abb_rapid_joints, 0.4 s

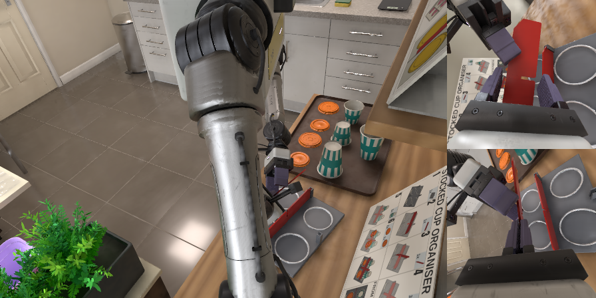R joints 24 48 -116 119 -48 -25 -78, 82 -77 179, 12 80 -59, 72 -47 -50, 3. L joints -9 36 -73 107 -111 7 -140, 88 -17 165, 12 -92 -38, -39 31 -87, 65. Torso joints 651. Base. Camera 190 -671 896, -27 71 -65, 96 26 -11
T_ROB_R: MoveAbsJ [23.6,48.0,-115.8,119.5,-47.6,-24.6,-78.4], vmax, fine, tool0;
T_ROB_R: g_MoveTo 3.1;
T_ROB_L: MoveAbsJ [-9.5,35.7,-73.0,106.9,-111.3,6.7,-139.8], vmax, fine, tool0;
T_ROB_L: g_MoveTo 65.3;
Set_torso [651.1];
Set_base [0.0,0.0,0.0];

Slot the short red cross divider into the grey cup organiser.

T_ROB_R: MoveAbsJ [23.7,48.0,-115.7,119.5,-47.6,-24.6,-78.4], vmax, fine, tool0;
T_ROB_R: g_MoveTo 0.1;
T_ROB_L: MoveAbsJ [-7.2,41.1,-77.4,110.8,-107.0,1.5,-139.2], vmax, fine, tool0;
T_ROB_L: g_MoveTo 77.2;
Set_base [0.0,0.1,0.0];
